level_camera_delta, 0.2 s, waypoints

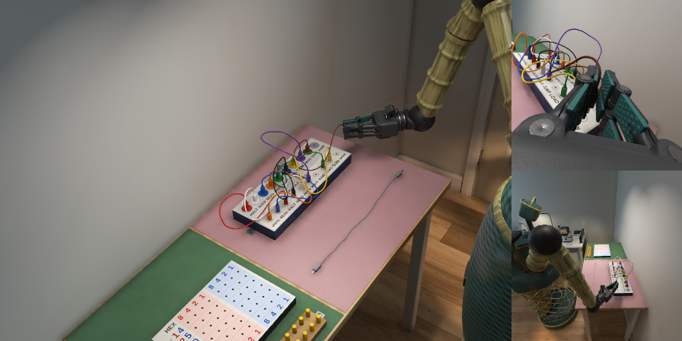R 199 1134 1502, -100 3 -9, -9 0 100, 10. Base. Camera 1270, -6 65 76, 100 9 0

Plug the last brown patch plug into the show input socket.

R481516496500501501490 B500500500
